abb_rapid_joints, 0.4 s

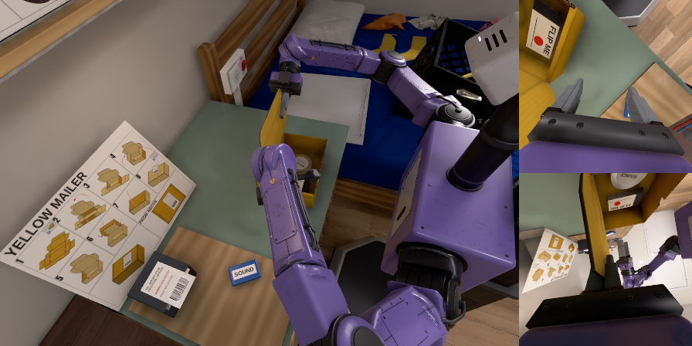R joints 93 50 105 85 -8 -91 -34, 526 -112 191, -13 87 -47, -99 -14 1, 7. L joints 149 45 52 116 -21 -99 116, 410 170 118, 1 -1 -100, -51 86 -1, 78. Torso joints 552. Base. Camera 249 468 751, 33 -50 -80, -89 -44 -10
T_ROB_R: MoveAbsJ [93.1,50.5,105.3,85.1,-8.1,-91.4,-33.6], vmax, fine, tool0;
T_ROB_R: g_MoveTo 6.8;
T_ROB_L: MoveAbsJ [149.2,44.7,52.2,116.4,-21.2,-98.7,116.0], vmax, fine, tool0;
T_ROB_L: g_MoveTo 78.0;
Set_torso [552.2];
Set_base [0.0,0.0,0.0];

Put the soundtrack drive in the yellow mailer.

T_ROB_R: MoveAbsJ [93.2,50.4,105.3,85.1,-8.1,-91.4,-33.5], vmax, fine, tool0;
T_ROB_R: g_MoveTo 0.0;
T_ROB_L: MoveAbsJ [151.2,59.8,41.5,113.4,-29.1,-105.9,114.2], vmax, fine, tool0;
